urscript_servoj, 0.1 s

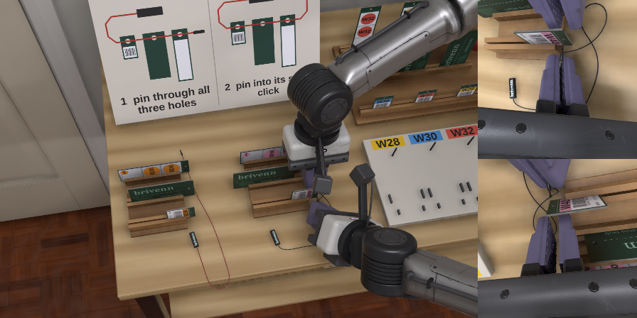R joints -2 -9 -26 75 6 -73 107, 322 41 43, -4 27 -96, 99 14 0, 8. L joints -6 25 -40 81 73 -22 73, 318 107 32, 39 -67 -63, -88 -7 -47, 2. Torso joints 668. Base. Camera 475 443 884, -3 -46 -89, -100 4 2
servoj([-0.0287, -0.1646, -0.4625, 1.3063, 0.1095, -1.2694, 1.8606]) # right
rq_move(234) # right
servoj([-0.1074, 0.4297, -0.6995, 1.4092, 1.2712, -0.3789, 1.2714]) # left
rq_move(249) # left
set_torso([0.668])
set_base([0.000, 0.000, 0.0000])

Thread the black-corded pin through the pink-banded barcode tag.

servoj([-0.0272, -0.1666, -0.4628, 1.3034, 0.1081, -1.2685, 1.8614]) # right
rq_move(231) # right
servoj([-0.1044, 0.4193, -0.7006, 1.4028, 1.2581, -0.3788, 1.2786]) # left
rq_move(255) # left
set_base([0.000, 0.000, 0.0002])
